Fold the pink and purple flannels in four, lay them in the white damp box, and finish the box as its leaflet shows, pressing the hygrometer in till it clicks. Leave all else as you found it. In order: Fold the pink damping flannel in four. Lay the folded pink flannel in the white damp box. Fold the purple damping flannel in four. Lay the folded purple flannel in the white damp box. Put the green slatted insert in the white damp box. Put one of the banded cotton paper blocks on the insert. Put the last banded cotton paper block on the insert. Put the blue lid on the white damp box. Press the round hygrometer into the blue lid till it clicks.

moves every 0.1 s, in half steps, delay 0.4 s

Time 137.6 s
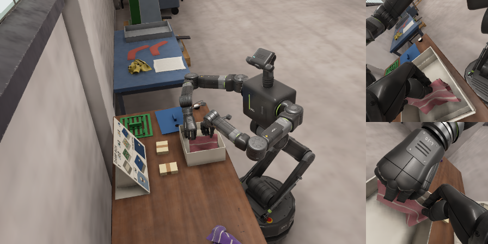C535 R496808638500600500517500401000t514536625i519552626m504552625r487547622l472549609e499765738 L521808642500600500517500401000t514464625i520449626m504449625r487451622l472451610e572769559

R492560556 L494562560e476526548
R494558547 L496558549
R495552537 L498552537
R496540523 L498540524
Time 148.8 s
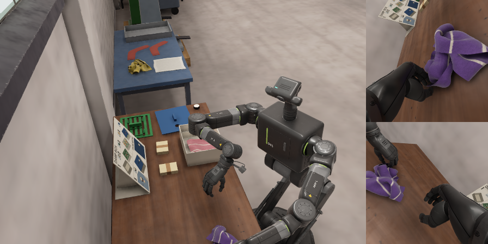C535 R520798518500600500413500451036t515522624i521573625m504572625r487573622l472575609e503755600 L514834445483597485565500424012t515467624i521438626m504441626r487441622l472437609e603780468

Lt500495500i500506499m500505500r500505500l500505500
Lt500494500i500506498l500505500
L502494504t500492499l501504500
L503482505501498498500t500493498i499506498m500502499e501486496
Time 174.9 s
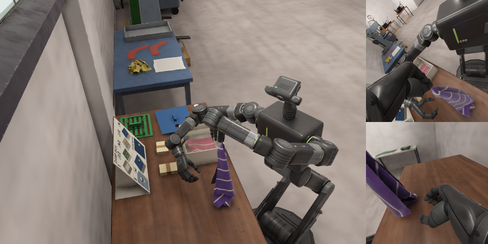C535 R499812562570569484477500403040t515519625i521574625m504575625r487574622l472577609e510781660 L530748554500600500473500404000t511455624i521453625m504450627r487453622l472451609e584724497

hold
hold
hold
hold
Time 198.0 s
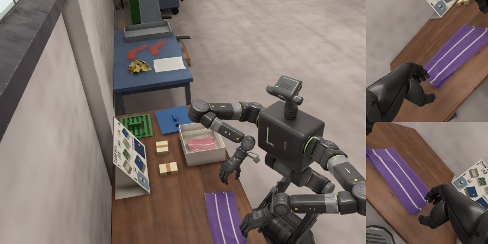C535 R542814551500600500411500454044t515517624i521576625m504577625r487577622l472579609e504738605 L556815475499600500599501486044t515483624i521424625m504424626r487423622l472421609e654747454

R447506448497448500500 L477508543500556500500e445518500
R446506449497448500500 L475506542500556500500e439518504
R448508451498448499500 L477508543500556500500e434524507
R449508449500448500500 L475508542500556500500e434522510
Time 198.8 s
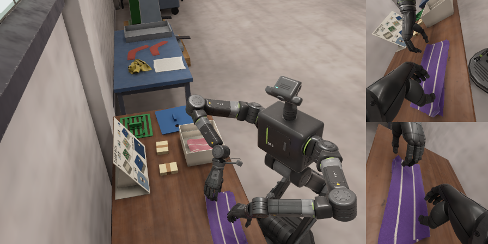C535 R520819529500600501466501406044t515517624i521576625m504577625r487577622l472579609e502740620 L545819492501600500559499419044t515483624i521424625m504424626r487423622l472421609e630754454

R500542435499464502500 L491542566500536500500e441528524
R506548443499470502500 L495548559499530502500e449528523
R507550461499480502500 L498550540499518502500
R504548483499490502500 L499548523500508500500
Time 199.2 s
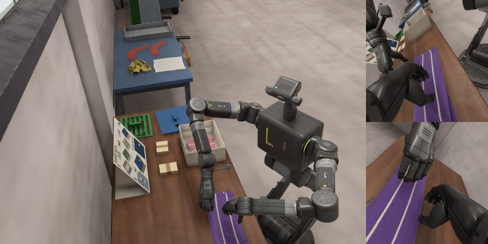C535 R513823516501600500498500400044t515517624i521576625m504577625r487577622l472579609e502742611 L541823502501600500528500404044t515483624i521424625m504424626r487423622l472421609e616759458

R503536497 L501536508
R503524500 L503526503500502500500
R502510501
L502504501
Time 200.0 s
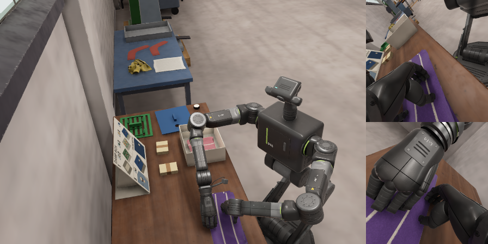C535 R514837508500600500513500401044t515517624i521576625m504577625r487577622l472579609e502755601 L540837511501600500512500401044t515483624i521424625m504424625r487423622l472421609e608767462

R502504501
hold
Li500500501
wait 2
Rt500502500r500499500l500499500 Lt500499500i500502500r500501500l500502500
Rt500506500i500496500m500495500r500494500l500494500 Lt500495500i500507500m500505500r500506500l500506500
hold
Ri500496500r500494500l500494500 Lt500495500i500507500m500505500r500506500l500506500
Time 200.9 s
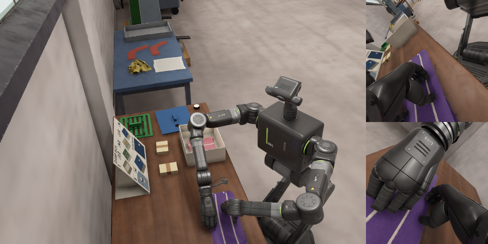C535 R514837507500600500513500401044t515517624i521576625m504577625r487577622l472579609e502756601 L540837511501600500512500401044t515483624i521424626m504423625r487424622l472421609e608767462

Rt500505500i500496500m500495500r500494500l500495500 Lt500496500i500508499m500505500r500506500l501506500
Rt500505500i500496500r500494500l500495500 Lt500496500i500508499m500505500r500506500l501505500
Ri500496500m500495500r500494500l500495500 Lt500496500i500507500m500505500r500506500l500505500
Rt500505500i500496500m500495500r500494500l500495500 Lt500495500i500505500m500505500r500506500l500505500
Rt500506500i500496500m500495500r500494500l500495500 Lt500495500i500506500m500505500r500506500l500505500
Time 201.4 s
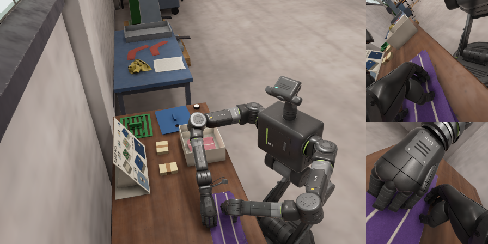C535 R514837508500600500513500401036t515521624i521572625m504572625r487571622l472572609e502756601 L540837511501600500512500401034t515478624i521430626m504429625r487430622l472428609e608767462

Rt500506500i500496500m500495500r500494500l500495500 Lt500495500i500507500m500505500r500506499l500505500
Rt500506499i500496500m500495500r500494500l500495500 Lt500495500i500507500m500505500r500506499l500505500
Rt500507499i500496500m500495500r500494500l500495500 Lt500495500i500507499m500505500r500506500l500505500
Ri500496500m500495500r500494500l500495500 Lt500494500i500508499m500505500r500505500l500505500
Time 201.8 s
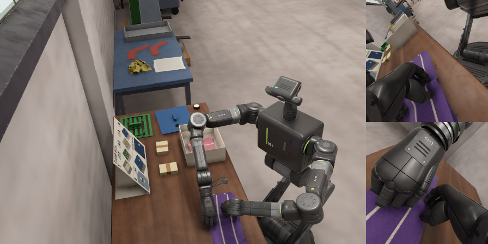C535 R514837508500600500513500401027t515524625i521567625m504565625r487563622l472566609e502756601 L540837511501600500512500401022t515473625i521437626m504435625r487438622l472435609e608767462

Ri500496500m500495500r500494499l500495500 Lt500494500i500507499m500505500r500505500l500505500
Rt500504500i500496500m500495500r500494499l500495500 Lt500492499i500502499m500505500r500506500l500505500
Rt500504500i500495500m500495500r500494500l500495500 Lt501496499m500506500r500505500l500505500
Rt500504500i500495500m500495500l500495500 Lm500506499r500504500l500505500
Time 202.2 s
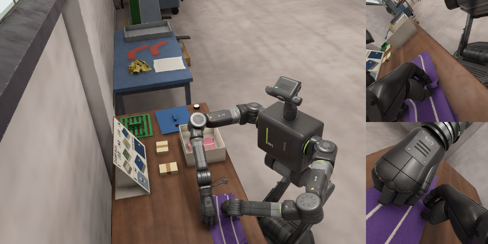C535 R514837507500600500513500401016t515530624i521563625m504559625r487555622l472560609e502756601 L540837511501600500512500401012t515469625i521443626m504441625r487445622l472441609e608767462

Rt500505500i500495500m500495500l500495500 Lm500506499l500505500
Rt500505500i500494500m500495500l500496500 Lt501496499l501502500
Rt500506500i500494500m500495500 Lt501488497i500503499m500502499
Rt500508499i500493499 Lt502481494i499507497m500503497
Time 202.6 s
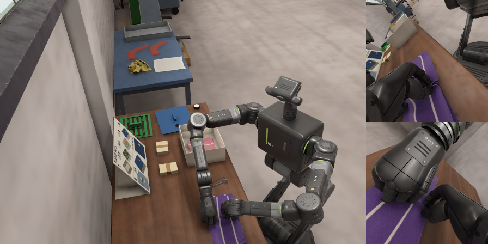C535 R514837507500600500513500401007t515534624i521558625m504554625r487548622l472554609e502756601 L540837511501600500512500401005t514467625i521446625m504447626r487451622l472447609e608767462

Rt500505499m500498499 Lt503476492i499510497m501505497l500501500
Rt501514496i499492497m500495497 Li499509497
Rt502522492i499488495m500493496 Lt503479492
R500504503t503526490i499486494m501492496 Lt503479492i499510496m500507497
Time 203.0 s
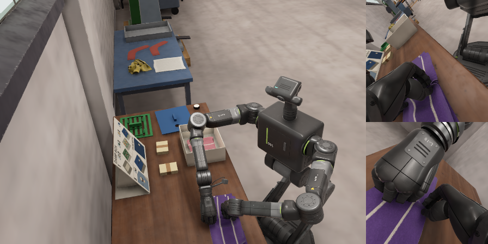C535 R514837507500600499513499401001t515535626i521553626m504550627r487547622l472549609e502755601 L540837511500600499512499401001t514464624i521447625m504449625r487452622l473450609e608767462

Rm501492496
hold
Ri497487495
L502500501t503478492
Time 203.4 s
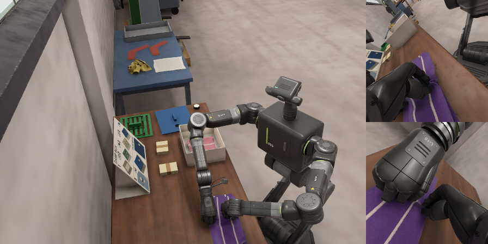C535 R514837507500600500513500401000t515537625i522552626m504549626r487547622l472549609e502755601 L540837511500600499512499401000t514463624i521447625m504448625r487452622l473451609e608767462

R503502503
R500500503 L502498501
R500492503 L503490503
R500480503 L503478503m501507497
R502462501 L502462501i500511496
R502448501 L502450501e505470497
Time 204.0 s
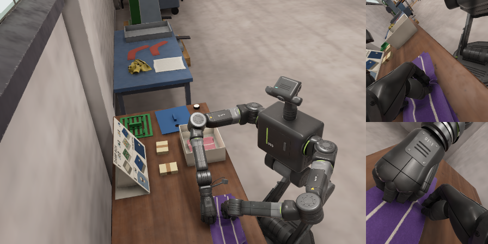C535 R514837507500600500513500401000t515537625i521551626m504549626r487547622l472549609e502756601 L540837511500600499512499401000t514463625i520447625m503449626r487452622l473451609e608767462

R503442503 L502442501e505466497
R503442503 L502442501m501508496e508468496
R502448501 L502448501t503478491e504476498
R502456501 L502458501e500480500
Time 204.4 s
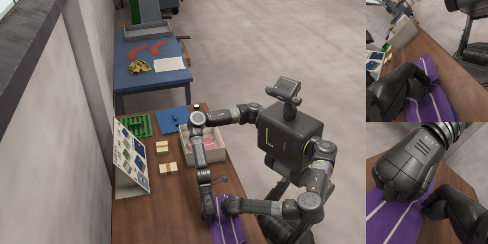C535 R514831507500600500513500401000t516538625i521551626m504549626r487547622l472549609e502752603 L540831511501600500512500401000t514463625i521448625m504448626r487452622l473451609e609763462

R502474501 L502474501
R502486501 L502486501
hold
hold
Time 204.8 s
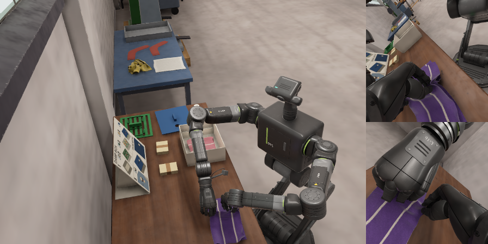C535 R514821508500600500513500401000t516538625i521551626m504549626r487547622l472549609e502747605 L540820511501600500512499401000t515463625i522448625m504448626r487452622l473451609e610758461

hold
R502490501 L502490501
R502480501e502488504 L502480501
R502468501e503482503 L502470501
R502464501e502484507 L503466503
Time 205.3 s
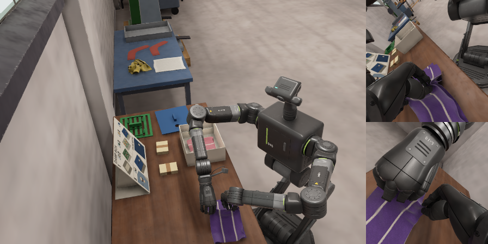C535 R514819508500600500513500401000t516538625i521551626m504549626r487547622l472549609e502747605 L540819511501600500512499401000t515463625i522448625m504448626r487452622l473451609e610757461

R502466501e502486504 L503470503
R500476503 L502476501
R500486503 L500484500
R500492500
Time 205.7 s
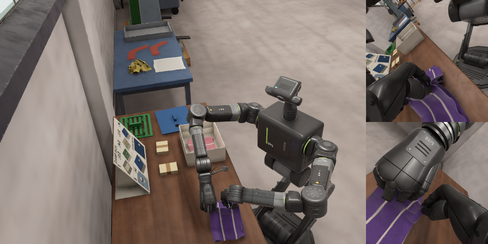C535 R514815508500600500513500401000t516538625i521551626m504549626r487547622l472549609e503744606 L540815511501600500512500401000t515463625i522448625m504448626r487452622l473451609e610755461

hold
hold
hold
hold
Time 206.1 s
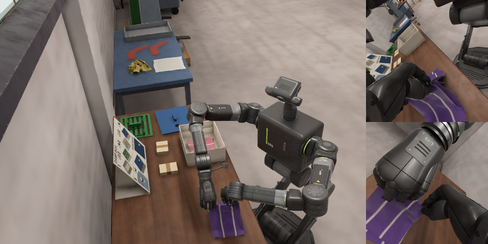C535 R514811508500600500513500401000t516538625i521551626m504549626r487547622l472549609e503742606 L540811511501600500512499401000t515463625i522448625m504448626r487452622l473451609e611753461

R502474501 L503474503
R502446501 L503448503
R502418504 L502420501e505460504
R500408506500498500500 L502410504500498500500e502454507
R495406512500494500500 L493406515500494500500e495452512
R489416519500488500500 L484416531500488500500e487456518
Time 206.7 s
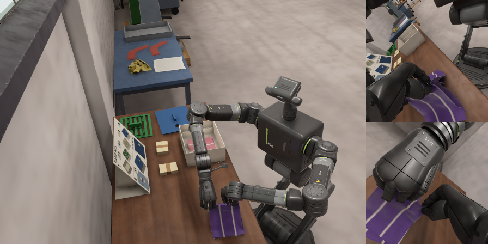C535 R514810507500600500513500401000t516538625i521551626m504549626r487547622l472549609e503742607 L540810511501600500512500401000t515463625i522448625m504448626r487452622l473451609e611753461

R477432533500480500500 L470430551500478500500e478458523
R468442544500472500500 L459442567500472500500e470460530
R465450554500468500500 L453450578500468500500e463456537
R465450554500466500500 L452450582502466501500e465452541
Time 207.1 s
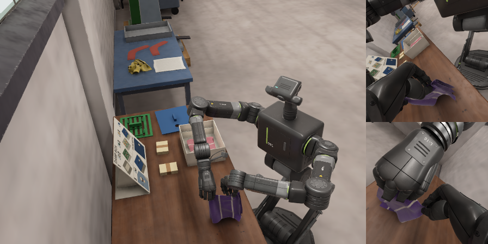C535 R513790509500600500516500401000t516538625i521551626m504549626r487547622l472549609e504734611 L539790513500600500515500401000t515463625i522448625m504448626r487452622l473451609e611742463

R465454554500466500500 L453454581500466503500e466450547
R466456553500466500500 L454456579499466502500e463452553
R465454551500466500500 L454452576500466500500e465448560
R467454548502468501500 L455454575502466501500e468448562
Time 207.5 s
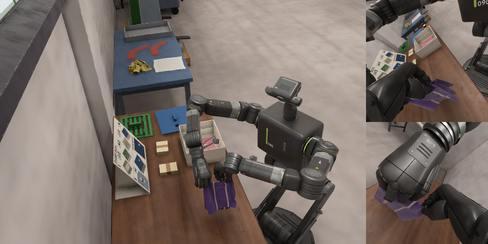C535 R507780516500600500532500405000t516538625i521551626m504549626r487547622l472549609e503736616 L531780524501600500531499405000t514463625i522448625m504448626r487452622l473451609e606735468

R472462542502472501500 L463462566502472501500e475456557
R481468531500478500500 L473468551500478503500
R491484516 L487482528
R499492504 L498492509
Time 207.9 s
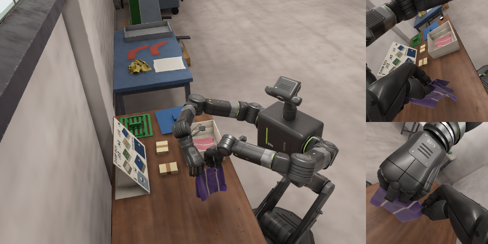C535 R499770528500600499556499417000t515538625i521551626m504549626r487547622l472549609e502737619 L520770542501600500556499417000t514463625i522448626m505448626r487452622l473451609e597722482

R503498500502500501500
hold
hold
hold
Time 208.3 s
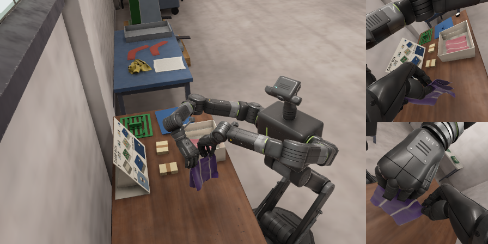C535 R495765534501600499566499425000t515538625i521551626m504549626r487547622l472549609e503737619 L514765551500600500566500425000t514463625i522448626m505448626r487452622l473451609e594717489

hold
R505496497
L504498498
hold
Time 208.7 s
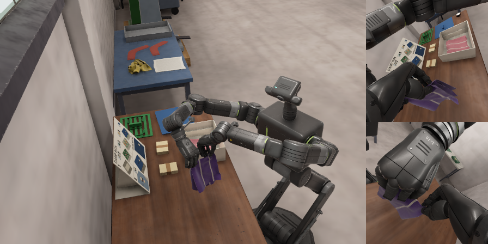C535 R495765534500600500566500425000t515538625i521551626m504549626r487547622l472549609e503737619 L515765551500600500566500425000t514463625i522448626m505448626r487452622l473451609e594717489

hold
R503498500
hold
hold
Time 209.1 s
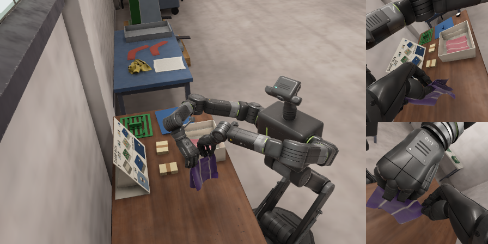C535 R495765534500600500566500425000t515538625i521551626m504549626r487547622l472549609e503737619 L515765551500600500566500425000t514463625i522448626m505448626r487452622l473451609e594717489

hold
hold
B498496495
B494488483
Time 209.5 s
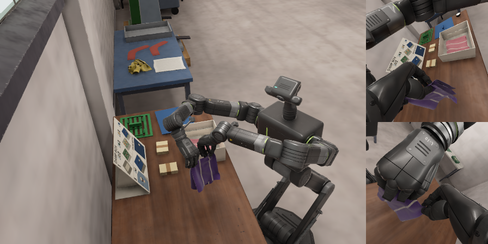C535 R495765534500600500566500425000t515538625i521551626m504549626r487547622l472549609e503737619 L515765551500600500566500425000t514463625i522448626m505448626r487452622l473451609e594717489

B489478468
B484469455
B480462444
B476456436
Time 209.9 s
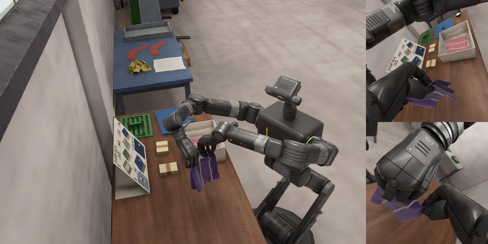C535 R494765535500600500565500424000t515538625i521551626m504549626r487547622l472549609e503737624 L514765552500600500565501424000t514463625i522448626m505448626r487452622l473451609e592717491

B474452430
B473451427
B473452427
B474453430
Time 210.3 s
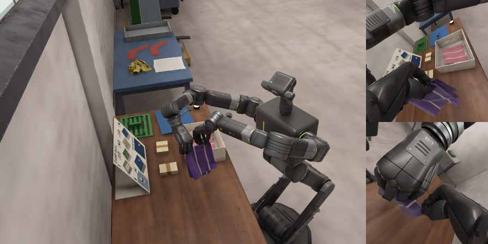C535 R487765570500600500553500415000t515538625i521551626m504549626r487547622l472549609e509737660 L509765584500600500553500415000t514463625i522448626m505448626r487452622l473451609e575717515

B476456435
B480463445
B484470456
B489479468
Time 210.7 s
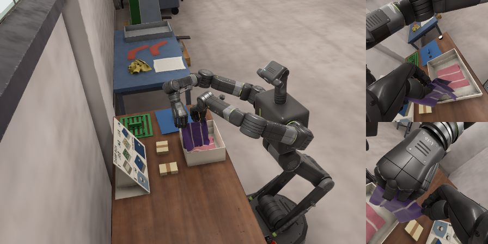C535 R484765618500600499536499407000t516538625i521551626m504549626r487547622l472549609e521737695 L509765627500600500536500407000t515463625i522448626m505448626r487452622l473451609e563717541

B494489483
hold
hold
hold
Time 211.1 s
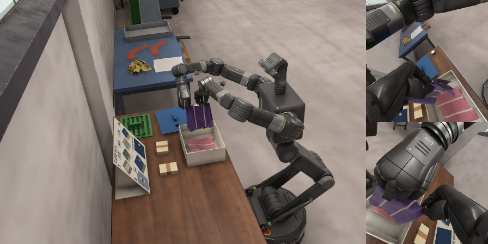C535 R491765663500600499518499402000t516538625i521551626m504549626r487547622l472549609e542737732 L517765667500600500518500402000t515463625i522448626m504448626r487452622l473451609e553717574

L505498504
hold
hold
hold
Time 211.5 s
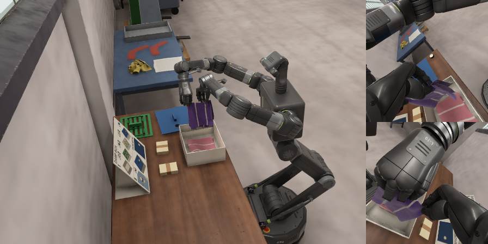C535 R492765665500600500517500401000t515538625i521551626m504549626r487547622l472549609e543737734 L518765670500600500517500401000t515463625i522448626m504448626r487452622l473451609e553717575

hold
hold
hold
hold
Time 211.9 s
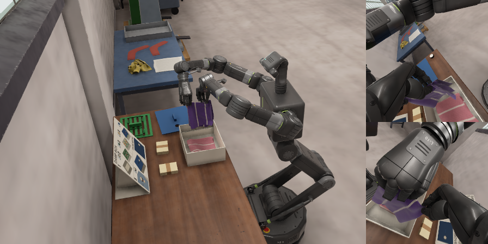C535 R492765666500600499517499401000t516538625i521551626m504549626r487547622l472549609e543737735 L518765671500600500517500401000t515463625i522448626m504448626r487452622l473451609e553717576

hold
hold
hold
hold
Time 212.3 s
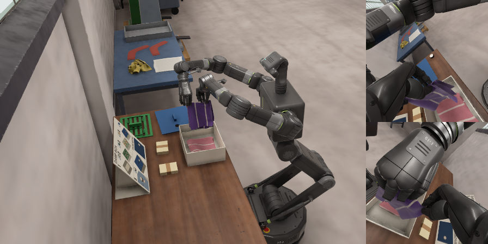C535 R492765666500600500517500401000t516538625i521551626m504549626r487547622l472549609e543737734 L518765670500600500517500401000t515463625i522448626m504448626r487452622l473451609e553717576

hold
hold
hold
hold
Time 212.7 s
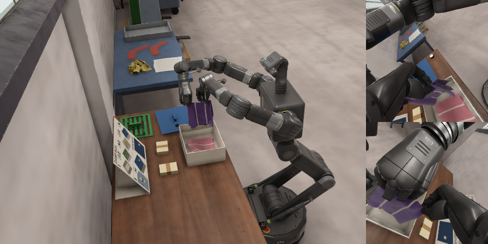C535 R492765666500600500517500401000t516538625i521551626m504549626r487547622l472549609e543737735 L518765670500600500517500401000t515463625i522448626m504448626r487452622l473451609e553717576

hold
hold
hold
hold
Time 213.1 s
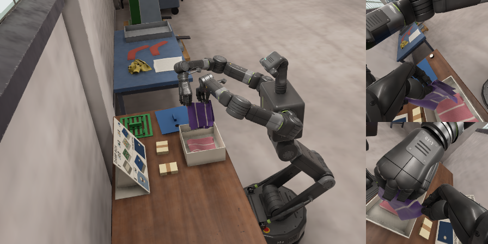C535 R492765666500600500517500401000t516538625i521551626m504549626r487547622l472549609e543737735 L518765670500600500517500401000t515463625i522448626m504448626r487452622l473451609e553717576

hold
hold
hold
hold
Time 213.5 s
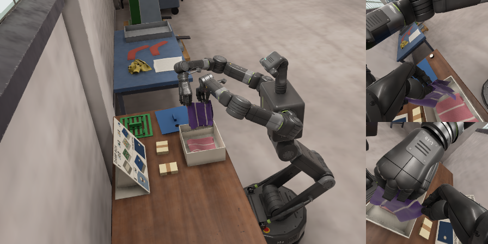C535 R492765666500600500517500401000t516538625i521551626m504549626r487547622l472549609e543737735 L518765670500600500517500401000t515463625i522448626m504448626r487452622l473451609e553717576

hold
hold
hold
hold
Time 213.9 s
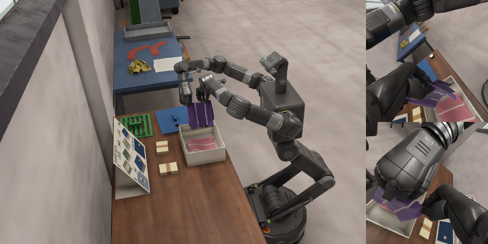C535 R492765666500600500517500401000t516538625i521551626m504549626r487547622l472549609e543737735 L518765670500600500517500401000t515463625i522448626m504448626r487452622l473451609e553717576

hold
hold
hold
hold
